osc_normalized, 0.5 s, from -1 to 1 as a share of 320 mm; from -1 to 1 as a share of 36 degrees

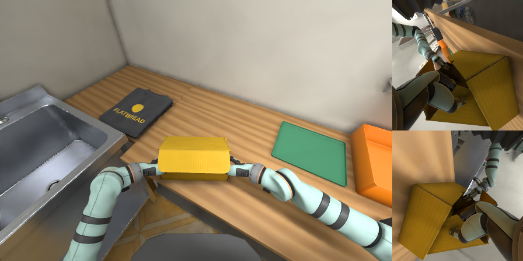R 414 -112 928, 91 22 -36, -24 97 0, 0, tips 12 32 103, 16 43 105, 4 42 104. L 418 114 927, 91 -22 -35, 24 97 -1, 0, tips 13 -32 103, 18 -45 105, 4 -42 104. Base. Head 0 45. Camera 105 0 1432, 66 0 -75, 0 -100 0

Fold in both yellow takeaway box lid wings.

[0.000, 0.000, -0.001, 0.008, -0.008, -0.004, 0.70, -0.002, -0.039, 0.005, 0.000, 0.045, 0.004, 0.000, 0.037, 0.003, 0.001, 0.000, -0.001, 0.000, 0.000, 0.000, 0.67, -0.001, 0.041, 0.005, 0.001, -0.043, 0.004, 0.000, -0.039, 0.003, 0.000, 0.000, 0.000, 0.000, 0.000]
